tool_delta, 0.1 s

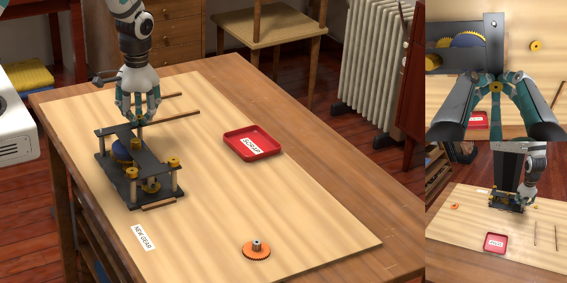R -171 881 1527, 0 100 0, 48 0 88, 18, tips 0 -18 146, 18 -4 146, 10 14 146, -10 13 146, -17 -5 146. Base. Camera 1748, 1 53 85, 100 -1 0

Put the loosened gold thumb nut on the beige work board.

R499499499501499447485t500522486i470507479m483476479r520477478l529509479 B500500500
